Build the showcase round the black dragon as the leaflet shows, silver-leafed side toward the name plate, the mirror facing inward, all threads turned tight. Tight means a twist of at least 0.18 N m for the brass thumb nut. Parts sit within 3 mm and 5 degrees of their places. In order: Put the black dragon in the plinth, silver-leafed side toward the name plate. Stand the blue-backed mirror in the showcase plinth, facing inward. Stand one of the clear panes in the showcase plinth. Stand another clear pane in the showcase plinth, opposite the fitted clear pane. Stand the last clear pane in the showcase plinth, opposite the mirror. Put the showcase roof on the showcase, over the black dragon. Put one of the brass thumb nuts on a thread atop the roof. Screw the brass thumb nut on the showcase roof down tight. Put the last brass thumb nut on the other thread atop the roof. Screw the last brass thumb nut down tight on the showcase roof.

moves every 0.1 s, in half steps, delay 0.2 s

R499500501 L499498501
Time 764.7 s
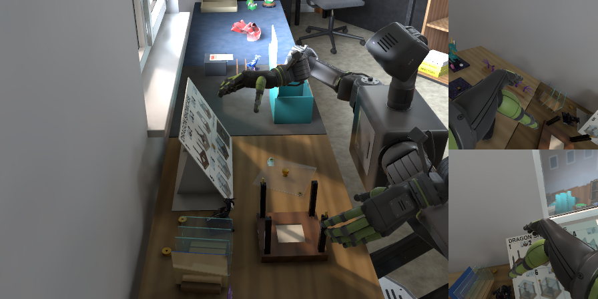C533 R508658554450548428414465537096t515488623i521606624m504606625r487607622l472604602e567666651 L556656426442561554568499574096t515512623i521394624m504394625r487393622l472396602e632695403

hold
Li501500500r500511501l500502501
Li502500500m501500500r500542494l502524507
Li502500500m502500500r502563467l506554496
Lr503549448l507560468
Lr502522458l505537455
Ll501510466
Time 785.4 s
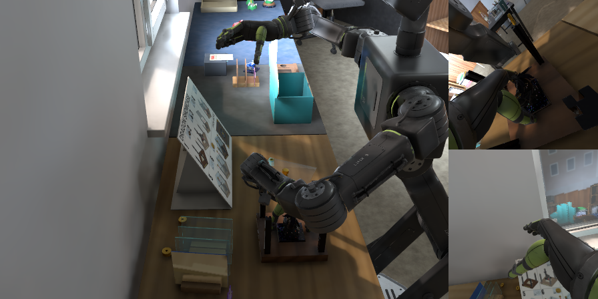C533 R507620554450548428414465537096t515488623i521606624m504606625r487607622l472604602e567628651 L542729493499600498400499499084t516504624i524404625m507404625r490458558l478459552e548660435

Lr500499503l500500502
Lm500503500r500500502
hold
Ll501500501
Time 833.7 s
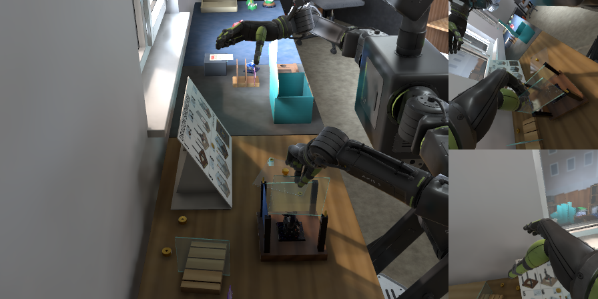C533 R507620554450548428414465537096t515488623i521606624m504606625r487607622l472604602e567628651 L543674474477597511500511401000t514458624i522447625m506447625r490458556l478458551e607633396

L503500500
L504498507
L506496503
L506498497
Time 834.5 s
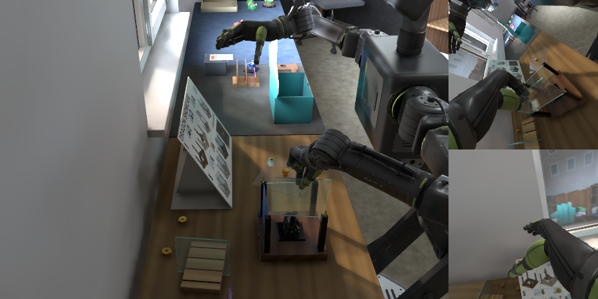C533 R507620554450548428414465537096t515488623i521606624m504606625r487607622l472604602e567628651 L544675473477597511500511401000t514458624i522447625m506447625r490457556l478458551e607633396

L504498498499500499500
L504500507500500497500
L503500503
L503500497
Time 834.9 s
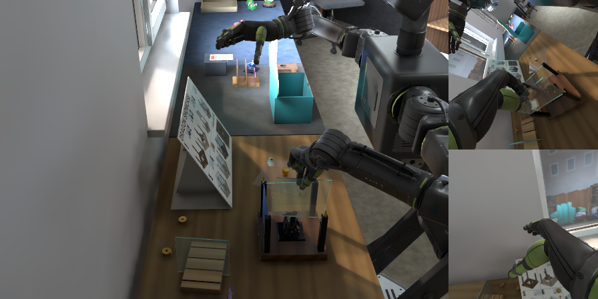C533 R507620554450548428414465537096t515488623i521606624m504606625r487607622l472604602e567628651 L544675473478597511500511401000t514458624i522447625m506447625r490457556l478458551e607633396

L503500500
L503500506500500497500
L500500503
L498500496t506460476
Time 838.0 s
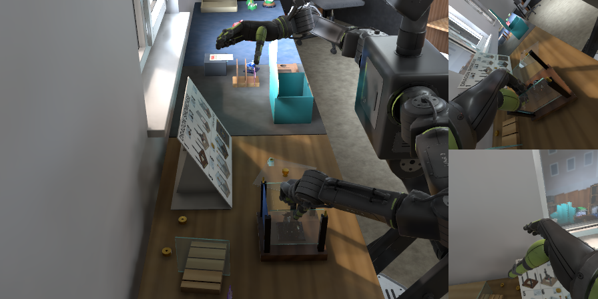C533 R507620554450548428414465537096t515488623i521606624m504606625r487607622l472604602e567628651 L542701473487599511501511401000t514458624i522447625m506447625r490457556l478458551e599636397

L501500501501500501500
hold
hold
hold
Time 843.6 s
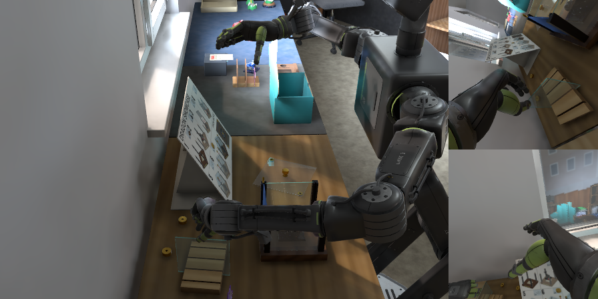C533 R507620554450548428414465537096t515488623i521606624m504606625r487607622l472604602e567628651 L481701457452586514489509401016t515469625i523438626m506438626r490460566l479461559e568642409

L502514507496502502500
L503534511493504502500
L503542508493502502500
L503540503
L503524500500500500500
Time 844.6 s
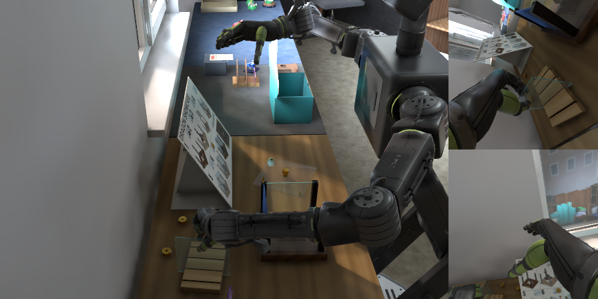C533 R507620554450548428414465537096t515488623i521606624m504606625r487607622l472604602e567628651 L481711458451587511487505401016t515469625i523438626m506438626r490460566l479461559e566645411

Lt500494500i500507500m500506500
Lt500495500i500507500m500506500
Lt500495500m500506500
Lt500498499i500503499m500502499
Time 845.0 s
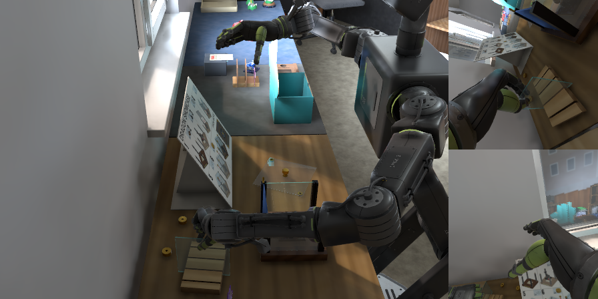C533 R507620554450548428414465537096t515488623i521606624m504606625r487607622l472604602e567628651 L481711458451587511487505401003t515462625i524445626m506444626r490460566l479461559e566645411

Lt502482493i498509496m499507495r500500499l500500499
Lt505467483i496516492m499514491r500500497l500500498
Lt507456473i494520489m499518488l501500497
Li494518489m500516489r500500497
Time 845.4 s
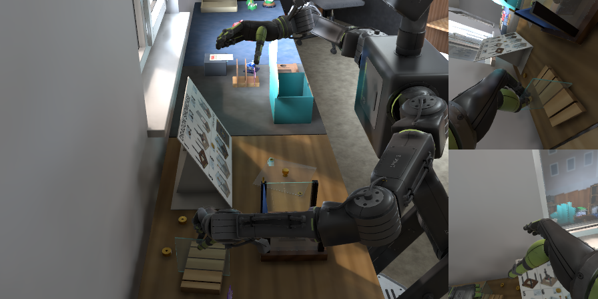C533 R507620554450548428414465537096t515488623i521606624m504606625r487607622l472604602e567628651 L481711458451587511487505401000t515462625i524450626m505448625r490460565l479461559e566645411

Lm501516490r500500497l501499498
Lt506459475i493520489l500500498
Li494522489m499518489r500500497l500500498
hold
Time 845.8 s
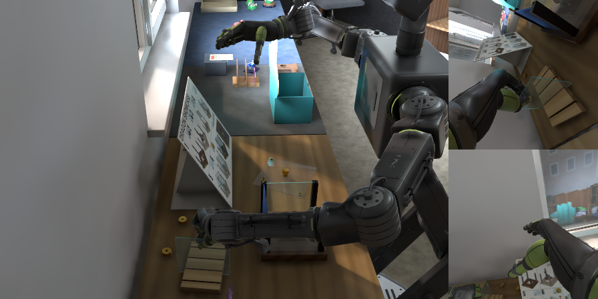C533 R507620554450548428414465537096t515488623i521606624m504606625r487607622l472604602e567628651 L481711458451587511487505401000t515459624i524448625m506448624r490460561l479460555e566645411

Lt506460475r500499497l500499498
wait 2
L501484501r500499498l500499499
L501466501
L501436501e504470493
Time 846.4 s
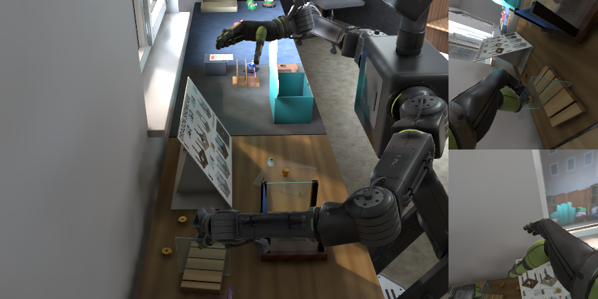C533 R507620554450548428414465537096t515488623i521606624m504606625r487607622l472604602e567628651 L481710458451587511487505401000t515459624i525448626m506448624r490459558l479460552e566645411

L503414503i493522488r499499499l500499499e505462491
L503402503e504462493
L503398500e507460493
L504396501499502499500
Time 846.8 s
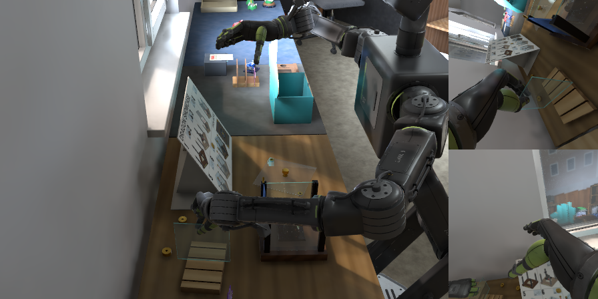C533 R507620554450548428414465537096t515488623i521606624m504606625r487607622l472604602e567628651 L481696459451587511487506401000t515459624i524448626m506448624r490458556l478458551e568640409

L510398504499506499500
L533420512500516500500
L556444519500528500500
L569460523500536500500
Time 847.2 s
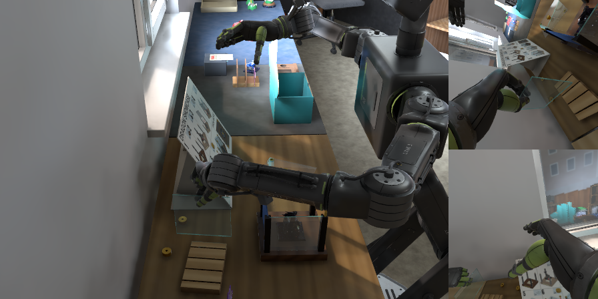C533 R507620554450548428414465537096t515488623i521606624m504606625r487607622l472604602e567628651 L483674459452587513484506401000t515459624i524448626m506448624r489457556l478458551e569632408

L572464526501538499500e511492494
L569468526501538499500e510490495
L567466528501538499500e504490498
L570468528501538499500e504492498
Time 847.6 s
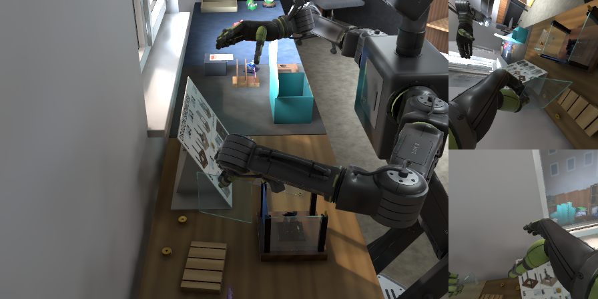C533 R507620554450548428414465537096t515488623i521606624m504606625r487607622l472604602e567628651 L497666465457587525459506409000t515459624i524448626m506448624r489457556l478458551e573630406

L570468528501536499500
L570468528501536499500t505460475m499517490r500499500
L569472526501538499500
L567476528501538499500
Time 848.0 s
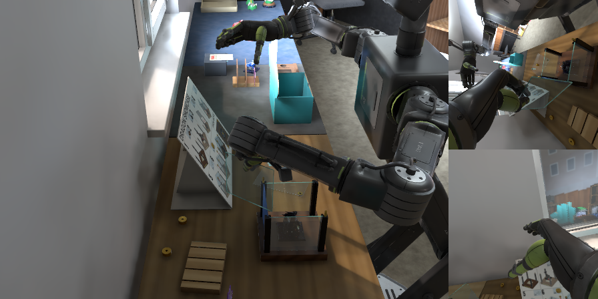C533 R507620554450548428414465537096t515488623i521606624m504606625r487607622l472604602e567628651 L512659472466587536436507424000t515459624i524448626m506448624r489457556l478458551e574628405

L567482528500538497500
L567490528500536497500e493492504
L570496528501536499500
L570500528501536499500
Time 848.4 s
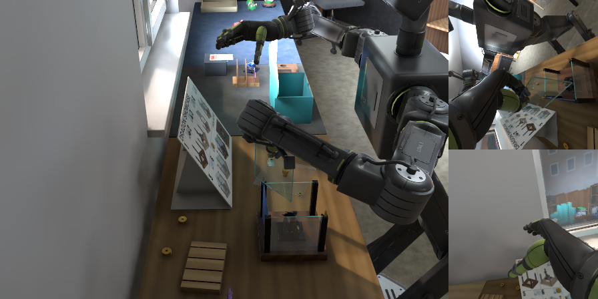C533 R507620554450548428414465537096t515488623i521606624m504606625r487607622l472604602e567628651 L527655478479587545417508445000t515459624i524448626m505448624r490457556l478458551e574627405

L567506528501538499500
L567510528501538499500
L567514528501536499500
L567516528501536499500e479500513
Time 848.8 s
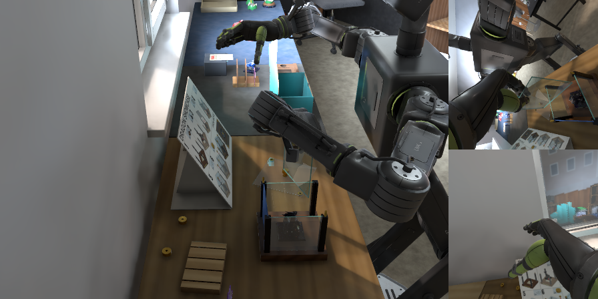C533 R507620554450548428414465537096t515488623i521606624m504606625r487607622l472604602e567628651 L542656485493587550405509470000t515459624i524448626m505448624r490457556l478458551e572627406

L563516526501534499500e476496516
L547526520501526499500
L530536512501514499500
L514526505500506500500
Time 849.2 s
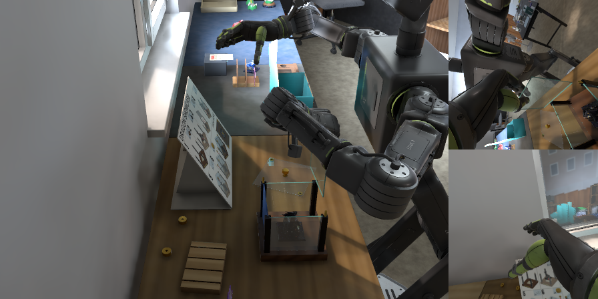C533 R507620554450548428414465537096t515488623i521606624m504606625r487607622l472604602e567628651 L557660491506586550401510496000t515459624i524448626m505448624r490457556l478458551e568627408

hold
hold
hold
L501512496508500500500
L501528493517500499500
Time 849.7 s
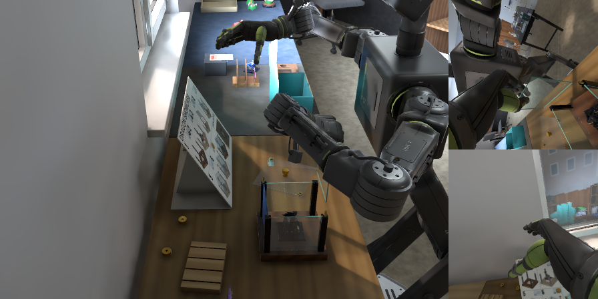C533 R507620554450548428414465537096t515488623i521606624m504606625r487607622l472604602e567628651 L559664492509586550400510501000t515459624i524448626m505448624r490457556l478458551e567629409

L501534493514500500500
L501530496
L501518499
L501506501500500500500i494523487m499516491
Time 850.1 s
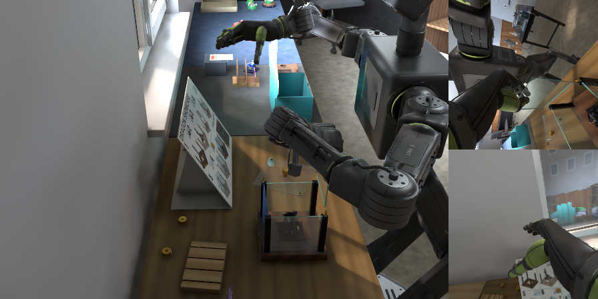C533 R507620554450548428414465537096t515488623i521606624m504606625r487607622l472604602e567628651 L559670491509581557401510502000t515459624i524448626m505448624r490457556l478458551e570634407

hold
hold
Ll502503503
hold
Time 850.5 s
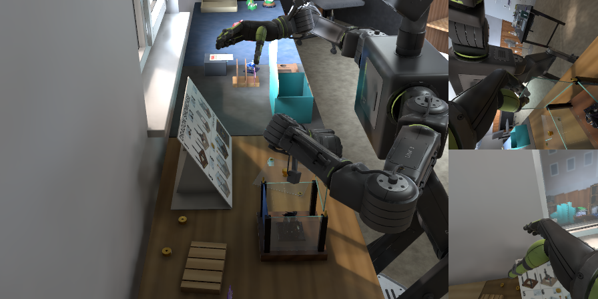C533 R507620554450548428414465537096t515488623i521606624m504606625r487607622l472604602e567628651 L559672491509581557401510502000t515459624i523448625m507447625r490457556l478458551e570634407

Ll502503503
hold
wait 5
L503498500498496496500
L503498500500494492500
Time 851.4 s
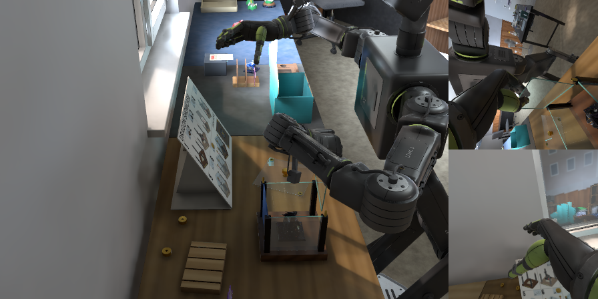C533 R507620554450548428414465537096t515488623i521606624m504606625r487607622l472604602e567628651 L559672491509581557401510502000t514459624i523449625m507447625r490457556l479462554e570634407

L503498500500494494500
hold
L500498500500500500500
hold
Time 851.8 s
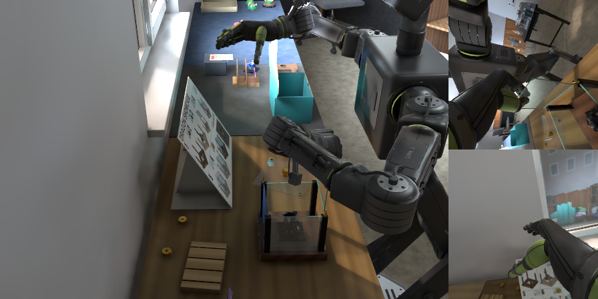C533 R507620554450548428414465537096t515488623i521606624m504606625r487607622l472604602e567628651 L559672491511581557401514498000t514459624i523449625m507447625r490457556l479462554e571635407

hold
L503500500
L503504500
L503508500
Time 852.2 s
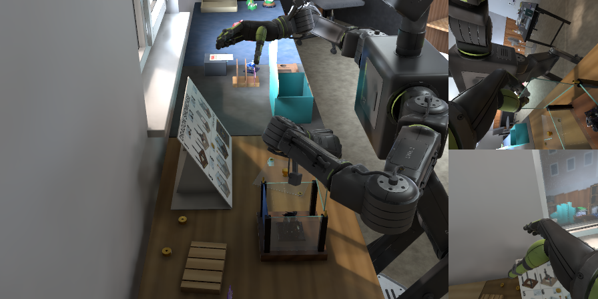C533 R507620554450548428414465537096t515488623i521606624m504606625r487607622l472604602e567628651 L559672491511581557401514498000t514459624i523449625m507447625r490457556l479462554e571635407

L504508498
L506508500
L503506500
L496504499
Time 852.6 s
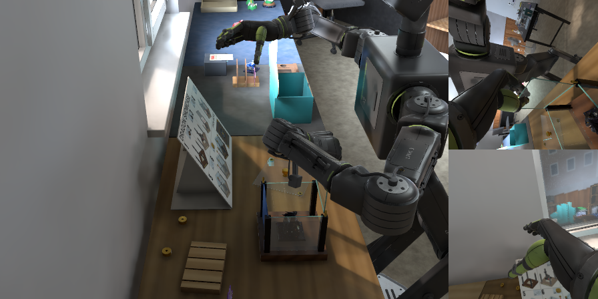C533 R507620554450548428414465537096t515488623i521606624m504606625r487607622l472604602e567628651 L559674490511581557401514498000t514459624i523449625m507447625r490457556l479462554e571635407

L499500499
L507498498e504490496
L506498497e504494498
L497498497e497502503
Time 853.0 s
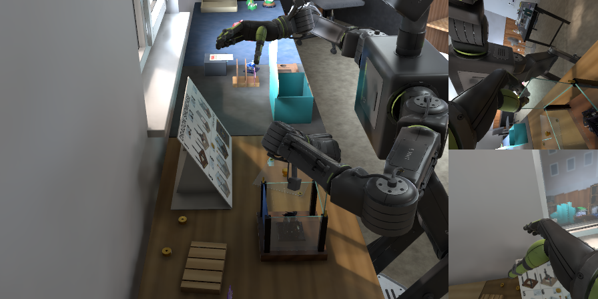C533 R507620554450548428414465537096t515488623i521606624m504606625r487607622l472604602e567628651 L559675490511581557401514498000t514459624i523448625m507447625r490457556l479462554e571636407

L499498499e497498500
L507500498
L507496498
L499496499
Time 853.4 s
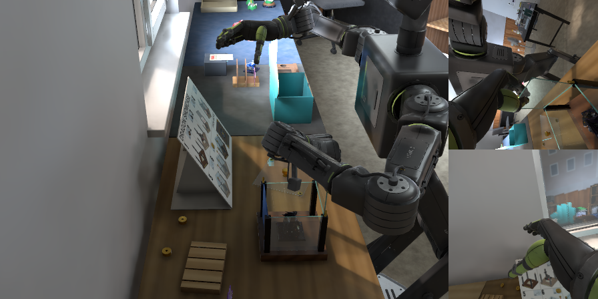C533 R507620554450548428414465537096t515488623i521606624m504606625r487607622l472604602e567628651 L559675490511581557401514498000t514459624i523448625m507447625r490457556l479462554e571635406

L499500499
L504502498
L504500498497500500500
L499500499
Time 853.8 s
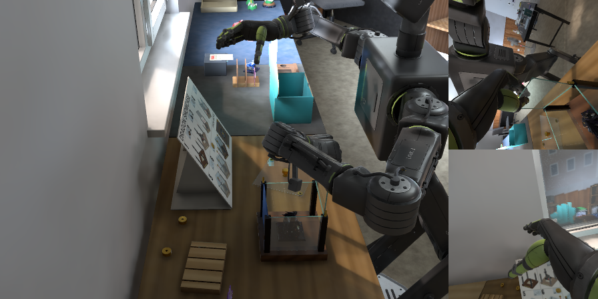C533 R507620554450548428414465537096t515488623i521606624m504606625r487607622l472604602e567628651 L559675489511581557401514498000t514459624i523448625m507447625r490457556l479462554e571635406

L499500501
L507500501
L507500501497500500500
L499500501
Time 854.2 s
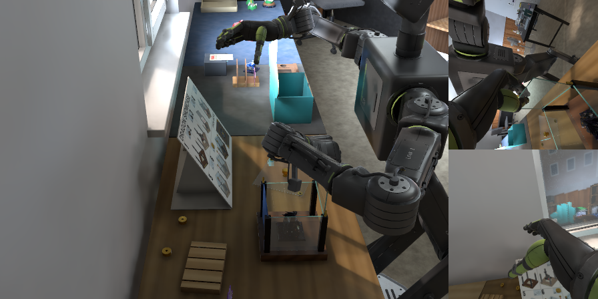C533 R507620554450548428414465537096t515488623i521606624m504606625r487607622l472604602e567628651 L559676489511582556401514498000t514459624i523448625m507447625r490457556l479462554e571635406

hold
L504500501
L507500501499500501500
L500500500
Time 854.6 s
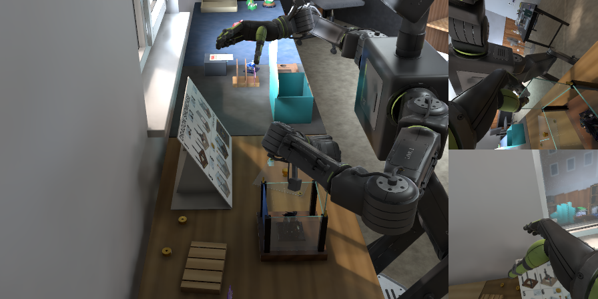C533 R507620554450548428414465537096t515488623i521606624m504606625r487607622l472604602e567628651 L559676489511582556401514498000t514459624i523448625m507447625r490457556l479462554e571635407

L497500500
L504500501499500499500
L506502503497500500500
L503504503
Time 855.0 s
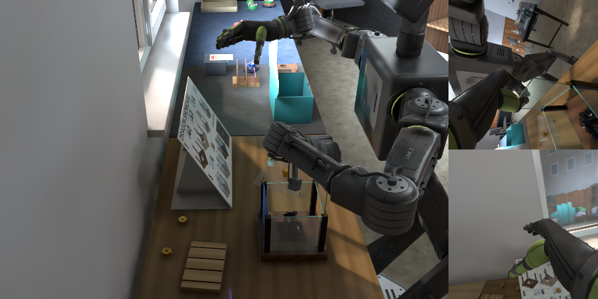C533 R507620554450548428414465537096t515488623i521606624m504606625r487607622l472604602e567628651 L559677490510583555401514498000t514459624i523448625m507447625r490457556l479462554e571635407

L500504503
L500504503497500500500
L503504503
hold
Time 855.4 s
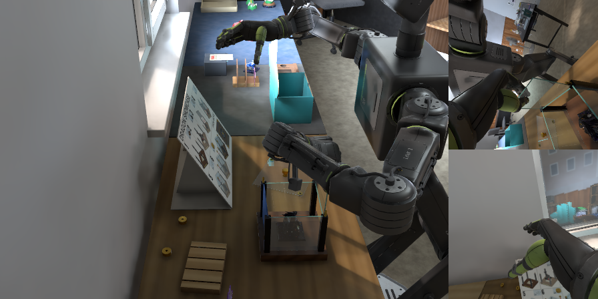C533 R507620554450548428414465537096t515488623i521606624m504606625r487607622l472604602e567628651 L559678490511583554401514498000t514459624i523448625m507447625r490457556l479462554e570635407

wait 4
L501498499
hold
hold
hold
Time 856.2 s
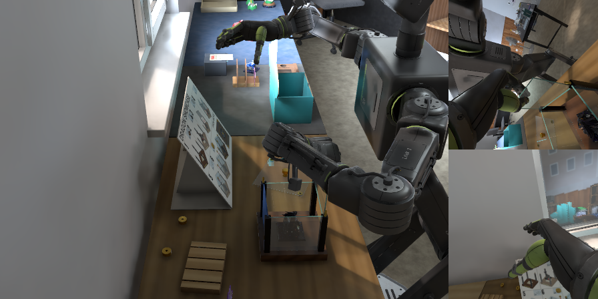C533 R507620554450548428414465537096t515488623i521606624m504606625r487607622l472604602e567628651 L559678490511584553401514497000t514459624i523448625m507447625r490457556l479462554e569636407

L502508504494500500500
L502522507490500499500
L500540506490500499500
L502556504
L501566501
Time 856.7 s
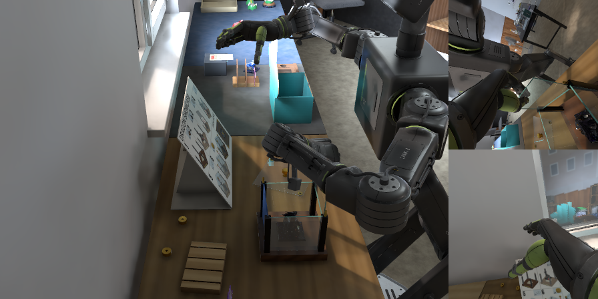C533 R507620554450548428414465537096t515488623i521606624m504606625r487607622l472604602e567628651 L559682491511586549401515497000t514459624i523448625m507447625r490457556l479462554e567637409

L501568499e493522507
L503564497
L503556497
L501540499
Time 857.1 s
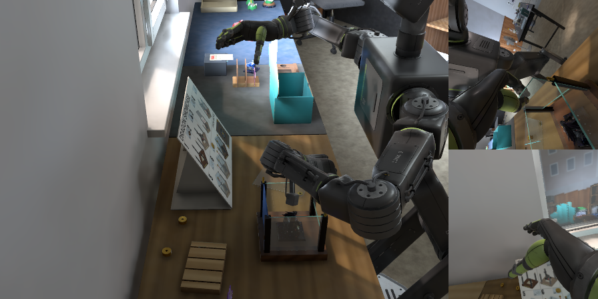C533 R507620554450548428414465537096t515488623i521606624m504606625r487607622l472604602e567628651 L559695491512587548401515497000t514459623i523448625m507447625r490457556l479462554e566641410

L500522497
L500508497
hold
hold
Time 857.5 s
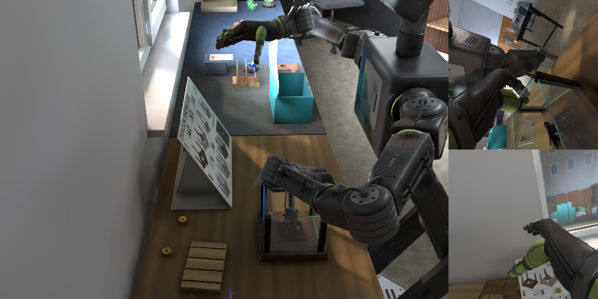C533 R507620554450548428414465537096t515488623i521606624m504606625r487607622l472604602e567628651 L559705491512587548401515497000t513459623i523448625m507447625r490457556l479462554e565645411

hold
Lt503478491i498512495m499509496l500500501
Lt500501500i500501500m500501500l500500501
Lt500502500i500498500m500498500l501500500
Lt500504500i499496500m500496500l501500500
L501498499t500508500i500490500m500492499r500501502l500500501
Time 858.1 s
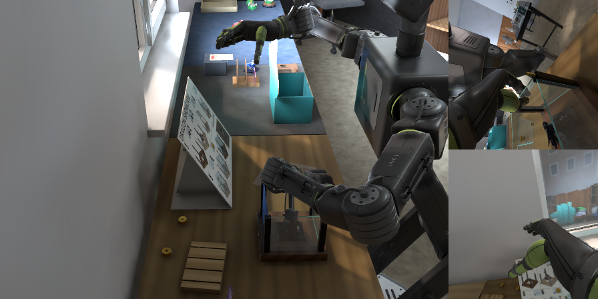C533 R507620554450548428414465537096t515488623i521606624m504606625r487607622l472604602e567628651 L559705491511587548401515497000t514461624i524447626m508446626r490457556l479462554e565645411

Lt501508500i500489499m499492499r500502506l500500503
Lt501504501i500494500m499496500r500501504
Li500499500r500503504
L503486500t501500500r500501504l500500501
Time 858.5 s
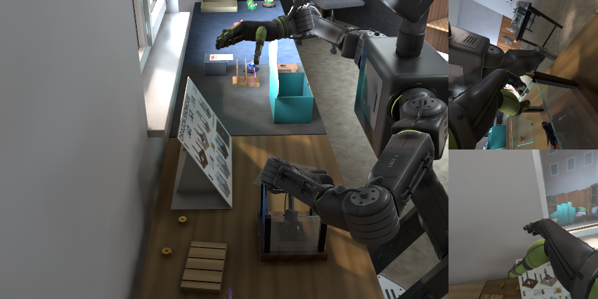C533 R507620554450548428414465537096t515488623i521606624m504606625r487607622l472604602e567628651 L559705491511587548401515497016t514468624i523437625m507437625r490458560l479462556e565645411

L503466500r500501505l500500501
L501444499r500500502
L501426499r500500502l501499501e504466493
L503436500
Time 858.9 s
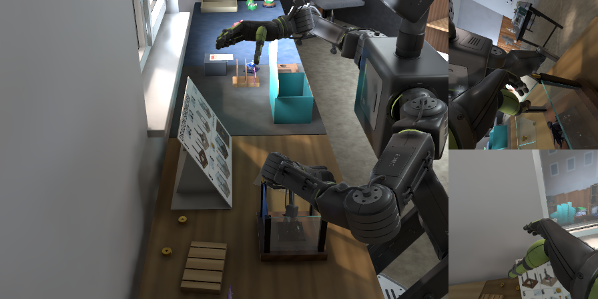C533 R507620554450548428414465537096t515488623i521606624m504606625r487607622l472604602e567628651 L559700491511587548401515497016t515468624i523437626m507438625r490460565l478462558e566644411

L503468500l500499501
hold
L501498501l500500501
hold
